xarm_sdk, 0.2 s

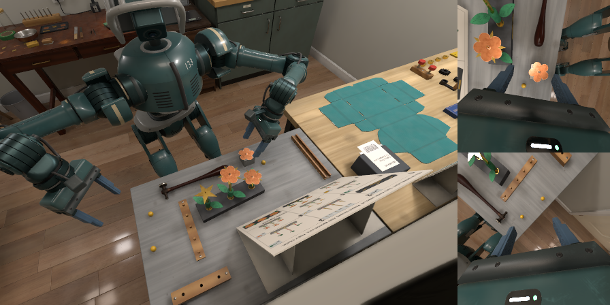R 378 -360 192, 27 23 -94, 65 -76 0, 74. L 417 92 117, -12 -39 -92, -95 33 -2, 78. Base. Camera 749 -252 694, -49 36 -79, 62 78 -2
right.set_servo_cartesian([378.1, -360.0, 191.9, -179.9, -20.7, 40.2])
right.set_gripper_position(573)
left.set_servo_cartesian([417.1, 92.3, 117.3, -178.9, -23.7, -109.4])
left.set_gripper_position(599)
base.move(0.0, 0.0, 0.0)

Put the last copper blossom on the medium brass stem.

right.set_servo_cartesian([378.2, -360.3, 191.7, -180.0, -20.7, 40.2])
left.set_servo_cartesian([406.2, 108.9, 92.2, -179.6, -24.1, -113.7])
